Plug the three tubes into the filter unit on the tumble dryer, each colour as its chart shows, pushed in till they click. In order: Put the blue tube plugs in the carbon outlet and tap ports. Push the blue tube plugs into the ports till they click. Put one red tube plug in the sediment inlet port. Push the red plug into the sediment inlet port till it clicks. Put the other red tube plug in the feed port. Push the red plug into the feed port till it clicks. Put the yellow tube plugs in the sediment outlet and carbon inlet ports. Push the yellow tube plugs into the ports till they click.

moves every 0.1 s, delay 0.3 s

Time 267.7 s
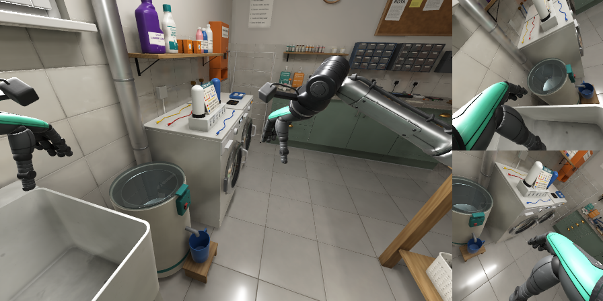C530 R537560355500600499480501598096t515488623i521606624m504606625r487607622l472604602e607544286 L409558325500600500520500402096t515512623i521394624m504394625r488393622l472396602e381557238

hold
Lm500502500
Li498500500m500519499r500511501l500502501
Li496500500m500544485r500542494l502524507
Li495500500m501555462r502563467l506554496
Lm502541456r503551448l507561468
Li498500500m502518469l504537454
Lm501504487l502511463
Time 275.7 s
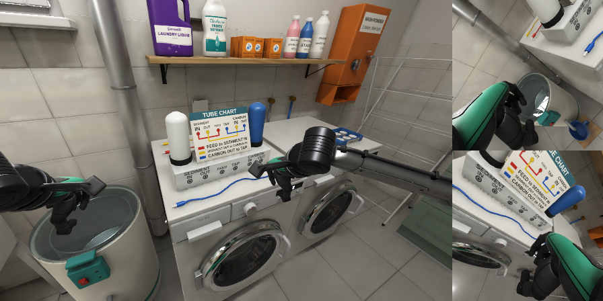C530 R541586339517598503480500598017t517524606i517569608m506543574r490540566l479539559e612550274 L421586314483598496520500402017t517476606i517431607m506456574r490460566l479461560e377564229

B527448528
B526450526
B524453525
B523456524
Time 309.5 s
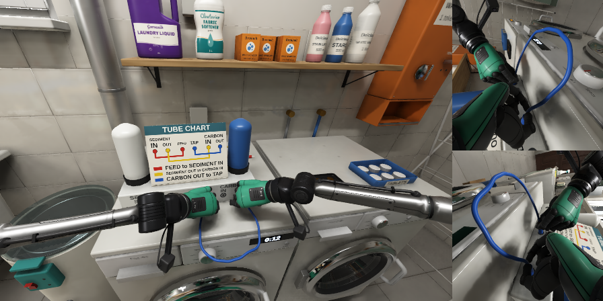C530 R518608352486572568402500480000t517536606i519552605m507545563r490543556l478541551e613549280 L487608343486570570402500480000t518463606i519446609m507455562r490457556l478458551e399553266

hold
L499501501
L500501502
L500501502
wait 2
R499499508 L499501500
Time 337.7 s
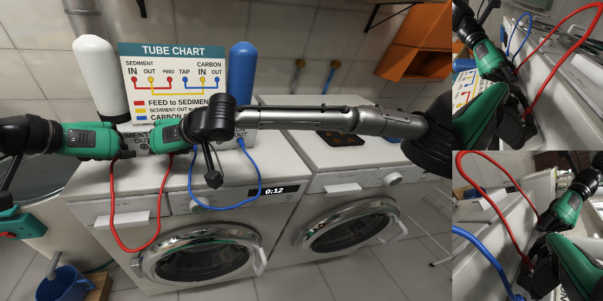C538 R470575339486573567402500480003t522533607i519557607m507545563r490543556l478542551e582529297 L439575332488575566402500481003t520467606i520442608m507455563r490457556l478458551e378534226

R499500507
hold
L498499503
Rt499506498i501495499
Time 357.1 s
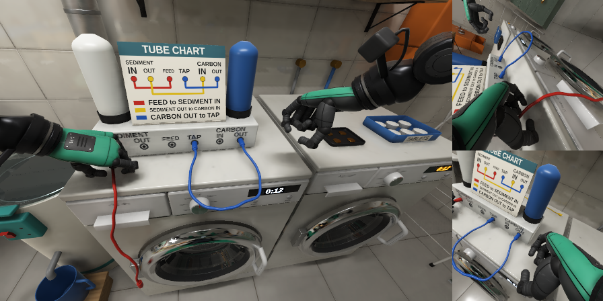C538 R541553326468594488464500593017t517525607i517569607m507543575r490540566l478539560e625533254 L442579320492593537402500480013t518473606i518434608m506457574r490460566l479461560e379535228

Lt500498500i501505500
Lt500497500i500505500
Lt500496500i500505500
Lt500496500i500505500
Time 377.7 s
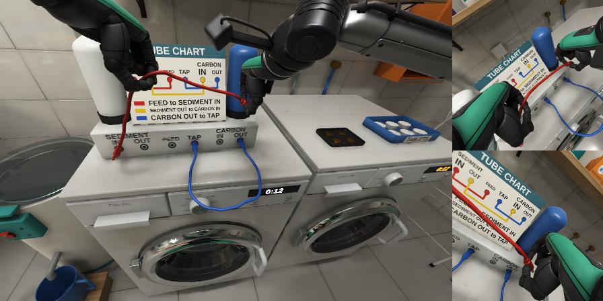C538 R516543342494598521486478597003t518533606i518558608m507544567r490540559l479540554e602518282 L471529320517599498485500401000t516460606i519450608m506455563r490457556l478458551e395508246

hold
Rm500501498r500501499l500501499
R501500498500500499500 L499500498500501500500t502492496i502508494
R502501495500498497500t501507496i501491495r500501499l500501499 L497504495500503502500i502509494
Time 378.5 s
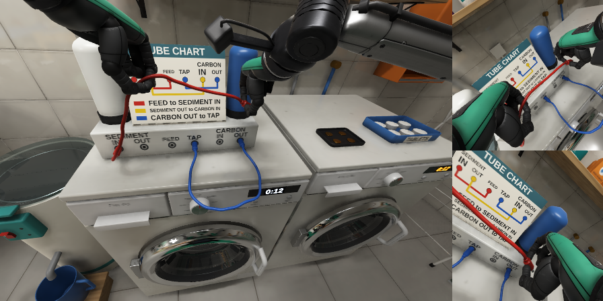C538 R517544339500598520480480596003t518533606i518558608m507545563r490542556l478542551e603518282 L469533318514599498480500402000t516460606i519450608m506455563r490457556l478458551e393509244

R505511480499490484500 L482533477503513510500
R501513482498489484500 L482537479504514511500e484516477
R498515483498489484500e493495504 L482540482504514511500t502493496i502507494m500500501
R495517485499489485500e491494505 L483538486505513510500t501500499i500498497m500500503r500502503l501502502
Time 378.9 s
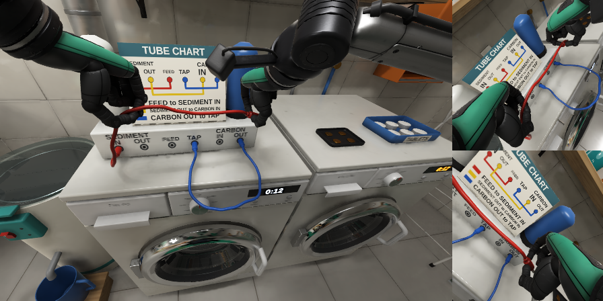C538 R520547332516597520465486593003t518534606i518558608m507545563r489543556l478542551e603518281 L462544310502600500465501406000t516460606i519451608m506455563r490457556l478458551e385516237

R494514488501490487500 L485532488504510509500t501510501i499486500m500503506r500502507l501502506
R492511491502489489500 L489523491503507506500t500515502i497481500m500501509r500502506
R491507494503489491500 L493514495501504504500t500514502i498482501l500501503
R489503497503489493500 L496506499t500509501i498488500m500499506r500500502l500500502
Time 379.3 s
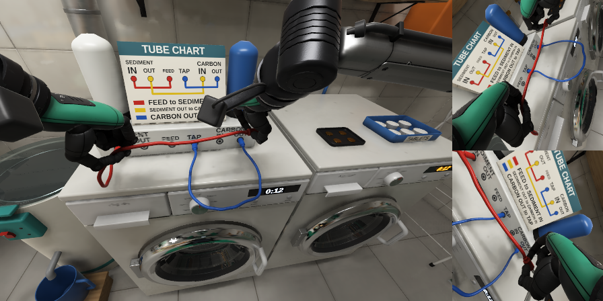C538 R519554325535591524447497585003t519534606i518558608m507545563r489543556l478542551e600516283 L454560303487599508447500415000t517464606i519442607m506457567r490459560l479460555e380522228

R489502497504488495500 L498502500t500504500i499492500r500500502
R489501497505488495500 L499501500m500500502r500500502l500500502
R488501497505488495500 L499500500m500500501r500500502
R486502499504487496500 L498496500i500501500l500500501
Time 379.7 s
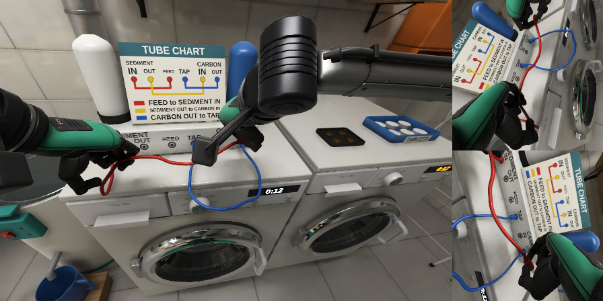C538 R514555324539585535434499575003t519534606i518558608m507545563r489543556l478542551e597515285 L453563302485598509445500417019t517476607i517426607m506456574r490459564l478460558e379524226

R482503500504486496500 L496491500l501500501
R479504501504484497500e493498503 L494485500i500503500r500501501
R476504502504482498500e495500503 L491481500t500499500
R475504502504481498500 L490479499i500503501
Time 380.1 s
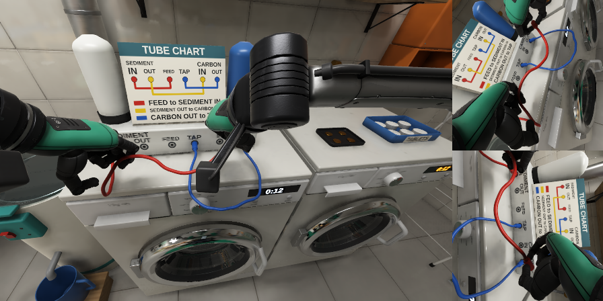C538 R507556324536580548420500560003t519534606i518558608m507545563r489543556l478542551e595515287 L451561302485598509445500417020t517476607i516426607m506457575r490459565l479460559e379524225

R474505503504481498500 L489478499
R474505504504481499500 L487479500500499500500i500502500
R474506505503481499500t499506497 L482482502501496501500m500500499
R474506506502481500500 L474488503501492502500
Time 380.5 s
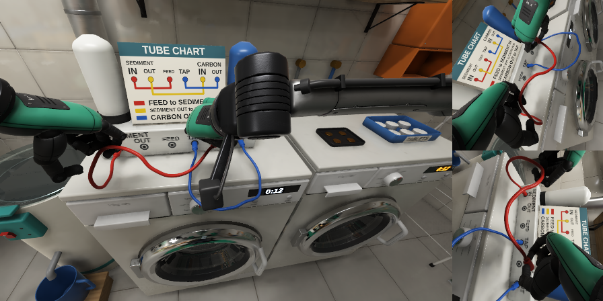C538 R498558326526576559408500540003t519534606i518558608m507545563r489543556l478542551e592516289 L448553302485598509445500417018t517476607i517429608m506456575r490460566l479460559e378523223

R474506507500481500500i502491494 L466493504501489502500
R473506507499480500500e494505505 L461497505501487503500
R474506507499480501500e491504505 L459499505501486504500
R476506508499482501500e491503505 L460500505501486504500
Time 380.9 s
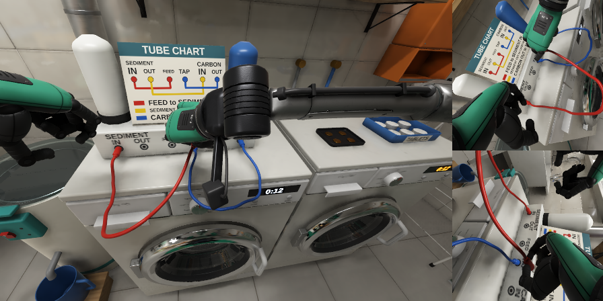C538 R486560329509574566401501513003t518534606i518558608m507545563r489543556l478542551e589519291 L437548303483598509453500412017t517475607i517430608m506456574r490460566l479460559e377524219

R479505507499484501500 L465500505501488503500
R484502505500488501500 L474499504501491503500
R491502503500493501500 L485500502501494502500
R496500502 L494500501
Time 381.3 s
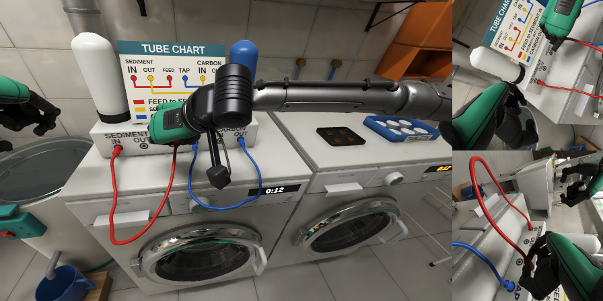C538 R474563332490575565401500485003t518534606i518558608m507545563r489543556l478542551e585520293 L419547306476597507473500404017t517475607i517430608m506456574r490460566l479460559e376526214

R499500500500499500500
L500499499
L500499499
hold
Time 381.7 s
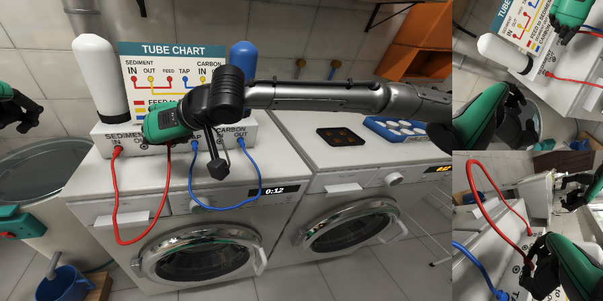C538 R472563333487575565402500480003t518534606i518558608m507545563r489543556l478542551e584521294 L416547306475597506477500403017t517475607i517430608m506456574r490460566l479460559e376527213

R501501500499500500500
R500506501497500499500
R499512502494499499500
R499519503492499498500
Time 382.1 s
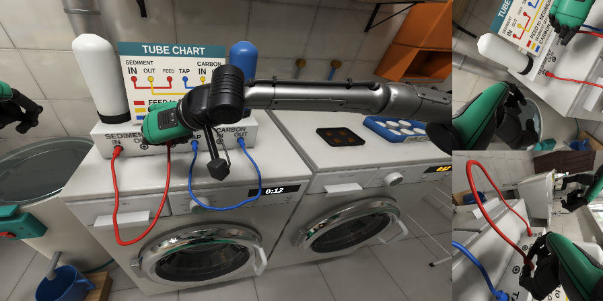C538 R472564333487575564402500480003t518534606i518558608m507545563r489543556l478542551e584521294 L416547306475597506476500403017t517475607i517430608m506456574r490460566l479460559e376527213

R499521504491499498500
R499519505492499498500
R499513506495500499500
R499508505
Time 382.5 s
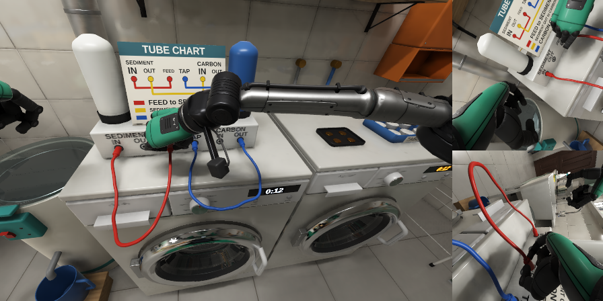C538 R472571334488582556402500479003t518534606i518558608m507545563r489543556l478542551e582524295 L416547306475597506476500403017t517475607i517430608m506456574r490460566l479460559e376527213

R499504502
R500501501
hold
hold
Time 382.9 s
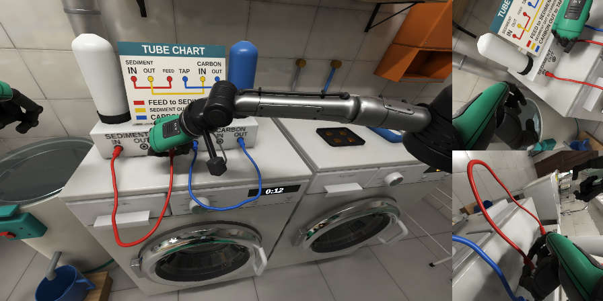C538 R471575335489585552402500479003t518534606i518558608m507545563r489543556l478542551e580526296 L416547306475597506476500403017t517475607i517430608m506456574r490460566l479460559e376527213

hold
R500499500
R499499502499499500500
R499500504
R499500505
R499500504502500500500e498496500
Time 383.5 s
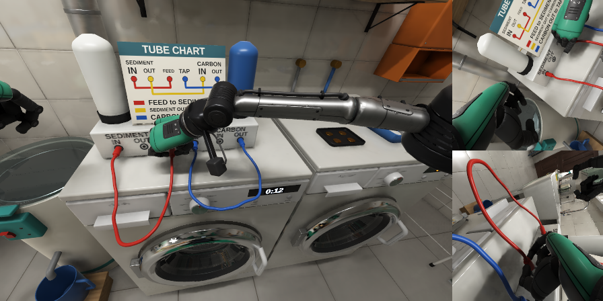C538 R471575336489585552402500479003t518534606i518558608m507545563r489543556l478542551e580526296 L416547306475597506476500403017t517475607i517430608m506456574r490460566l479460559e376527213

R500499503505501501500
R500499502507501502500t501506498i502490494
R500498502508502502500
R500499502508502502500
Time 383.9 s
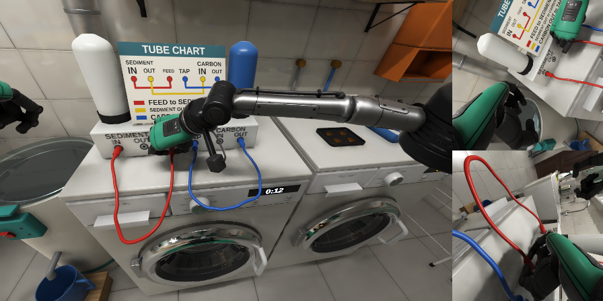C538 R471575338488583555402500479003t518534606i519558608m507545563r489543556l478542551e580526297 L416547306475597506476500403017t517475607i517430608m506456574r490460566l479460559e376527213

R500498502509501502500
R500499502507501501500
hold
R501499502
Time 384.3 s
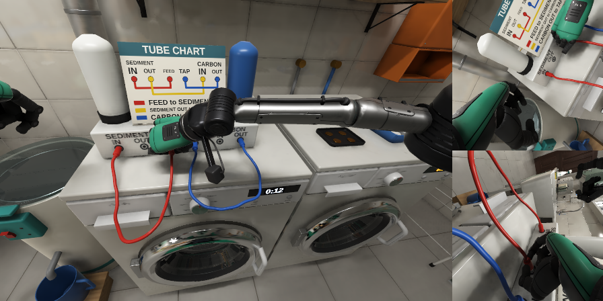C538 R471575338487576564402500480003t518533606i519558608m507545563r489543556l478542551e581526296 L416547306475597506476500403017t517475607i517430608m506456574r490460566l479460559e376527213

hold
hold
hold
R500499502
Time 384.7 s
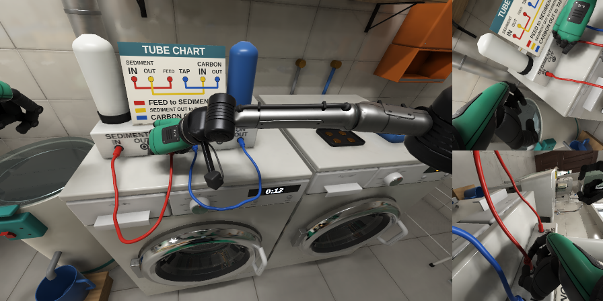C538 R471575338487574566402500481003t518533607i519558608m507545563r489543556l478542551e581526296 L416547306475597506476500403017t517475607i517430608m506456574r490460566l479460559e376527213

hold
R499499503
R499498504
R500498505
R500499506
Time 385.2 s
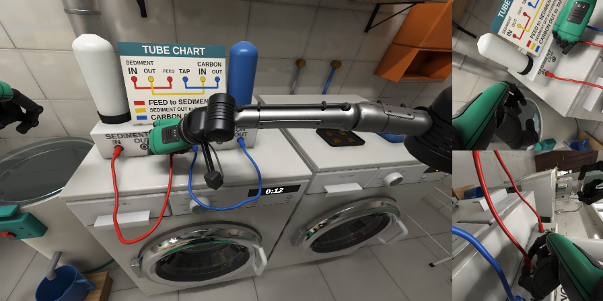C538 R470575339487574566402500481003t519533607i519558607m507545563r489543556l478542551e581526296 L416547306475597507476500403017t517475607i517430608m506456574r490460566l479460559e376527213

hold
hold
hold
hold
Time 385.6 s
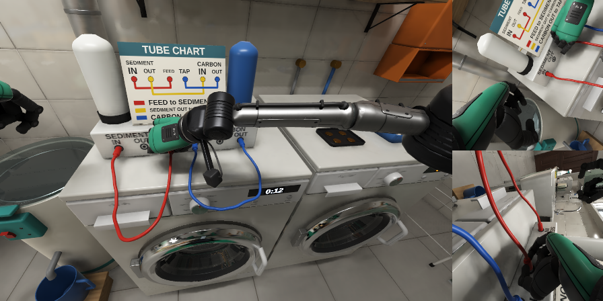C538 R470575340487574566402500481003t519533607i519558607m507545563r489543556l478542551e580526297 L416547306475597507476500403017t517475607i517430608m506456574r490460566l479460559e376527213

hold
Rt498506497i501491495
R501499501t499503499i500496498
Rt501500500i501500500
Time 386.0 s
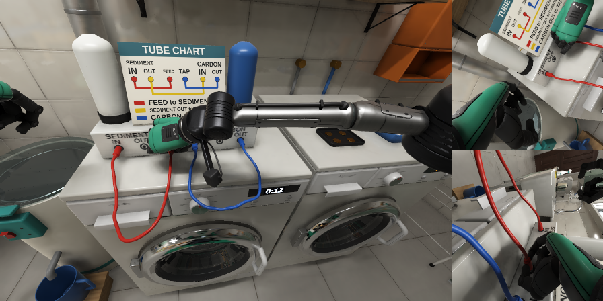C538 R470575340487574566402500481003t519533607i519558607m507545563r489543556l478542551e580526297 L416547306475597506476500403017t517475607i517430608m506456574r490460566l479460559e376527213

R501499500501500501500t500499500i500501500
R501500498t500498500i500501500
R502500493502500500500t500497500i500502500
R502500488502500500500t500496500i500503500e505498498
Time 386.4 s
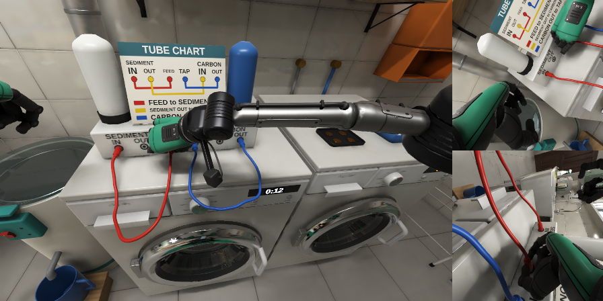C538 R470574339487573567402500481005t520532607i519559608m507545563r489543556l478542551e581526296 L416547306475597506476500403017t517475607i517430608m506456574r490460566l479460559e376527213

R503500485503500500500t499496500i499505500m500499505r500498503l500500502
R503500486503500501500t498498500m500499506r500498506l501498505
R502500491t498500500i499503500m500500506r500499505l500499503
Rm499500506r500500503l501498505
